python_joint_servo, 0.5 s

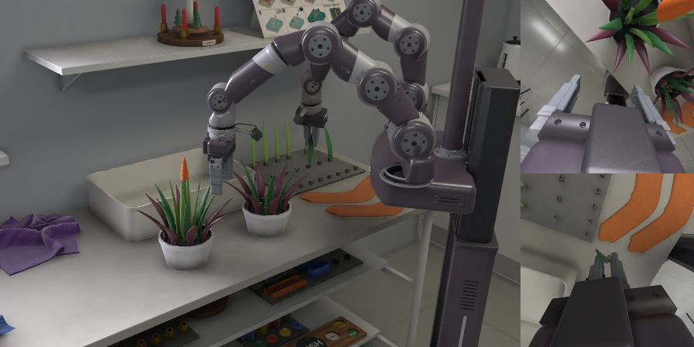R joints 9 4 45 105 -29 29 116, 355 -287 227, -3 -24 -97, -99 16 0, 16. L joints 6 38 6 85 0 51 -6, 523 237 283, 0 0 -100, 0 -100 0, 94. Torso joints 793. Base. Camera 143 1649 922, 18 -90 -39, -98 -20 2
right.servo_j([0.152, 0.065, 0.793, 1.824, -0.508, 0.511, 2.031])
right.gripper.move(0.016)
left.servo_j([0.104, 0.662, 0.104, 1.490, -0.002, 0.887, -0.103])
left.gripper.move(0.094)
torso.move(0.793)
base.move(0.000, 0.000, 0.000)

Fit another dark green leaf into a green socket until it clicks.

right.servo_j([-0.194, 0.244, 0.690, 1.575, -0.242, 0.804, 2.511])
right.gripper.move(0.000)
left.servo_j([0.105, 0.661, 0.104, 1.490, -0.001, 0.887, -0.104])
